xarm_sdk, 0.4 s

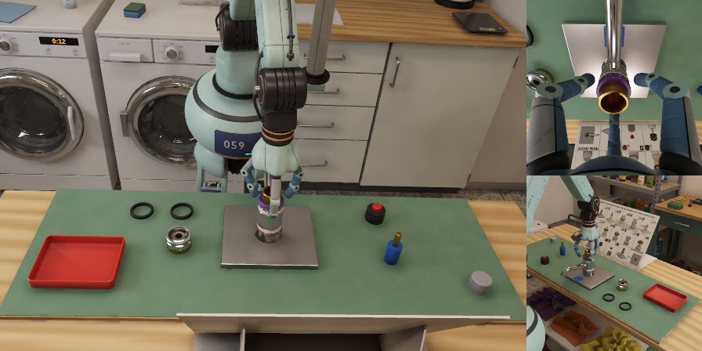R 434 65 124, -1 0 -100, 50 87 -1, 64, tips 0 -40 146, 35 20 147, -34 20 146. Base. Camera 1176 -7 764, -79 5 -62, 3 100 5
arm.set_servo_cartesian([433.8, 65.0, 124.1, -179.7, -0.2, 150.2])
arm.set_gripper_position(382)
arm.move_thumb(0.0, -39.8, 146.3)
arm.move_index(34.6, 20.3, 146.7)
arm.move_middle(-34.4, 19.9, 146.5)
base.move(0.0, 0.0, 0.0)

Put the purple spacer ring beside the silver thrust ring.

arm.set_servo_cartesian([433.8, 64.9, 124.1, -179.7, -0.2, 150.2])
arm.set_gripper_position(324)
arm.move_thumb(0.0, -35.8, 146.3)
arm.move_index(30.6, 17.3, 146.7)
arm.move_middle(-30.4, 17.9, 146.5)
base.move(-0.1, 0.0, 0.0)
